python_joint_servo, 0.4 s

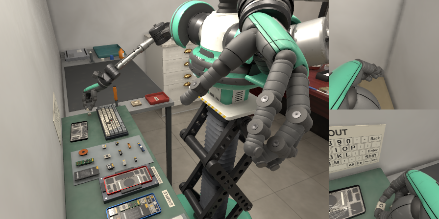R joints 7 77 -33 103 27 -38 103, 477 -428 69, 30 30 -91, 70 -71 0, 3, tips 16 35 124, 16 61 125, 7 44 68, -10 41 59, -22 40 54. L joints 51 125 -28 131 -112 75 -46, 376 496 500, 73 6 -68, 4 -100 -5, 96, tips 15 12 123, 21 -106 124, 4 -106 125, -13 -107 122, -28 -104 102. Torso joints 382. Base. Camera 504 666 626, -33 -81 -49, -92 38 -2
right.servo_j([0.115, 1.344, -0.580, 1.792, 0.471, -0.667, 1.798])
right.gripper.move(0.003)
right.move_thumb(0.016, 0.035, 0.124)
right.move_index(0.016, 0.061, 0.125)
right.move_middle(0.007, 0.044, 0.068)
right.move_ring(-0.010, 0.041, 0.059)
right.move_little(-0.022, 0.040, 0.054)
left.servo_j([0.886, 2.180, -0.490, 2.292, -1.955, 1.301, -0.808])
left.gripper.move(0.096)
left.move_thumb(0.015, 0.012, 0.123)
left.move_index(0.021, -0.106, 0.124)
left.move_middle(0.004, -0.106, 0.125)
left.move_ring(-0.013, -0.107, 0.122)
left.move_little(-0.028, -0.104, 0.102)
torso.move(0.382)
base.move(0.000, 0.000, 0.000)

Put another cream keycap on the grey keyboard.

right.servo_j([0.173, 1.428, -0.686, 1.743, 0.815, -0.390, 1.328])
right.gripper.move(0.000)
right.move_thumb(0.015, 0.039, 0.123)
right.move_index(0.016, 0.057, 0.124)
right.move_ring(-0.011, 0.042, 0.060)
right.move_little(-0.021, 0.040, 0.053)
